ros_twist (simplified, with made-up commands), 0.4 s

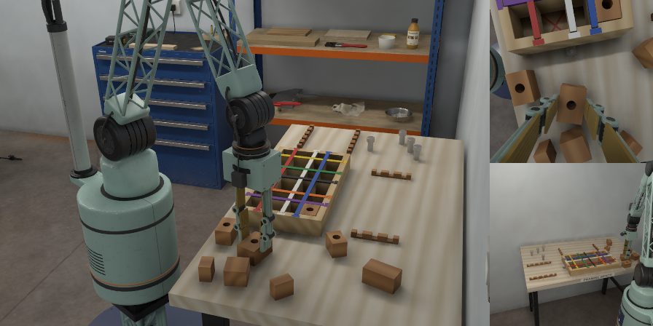R 48 -517 897, 0 0 -100, 12 -99 0, 54. Base. Camera -787 -1360 1682, 62 65 -44, 71 -71 -4

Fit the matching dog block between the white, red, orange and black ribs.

twist: {linear: {x: 0.000, y: 0.000, z: 0.023}, angular: {x: 0.00, y: 0.00, z: 0.00}}
gripper: {position: 0.044}
cmd_vel: {linear: {x: 0.000, y: 0.000}, angular: {z: 0.000}}
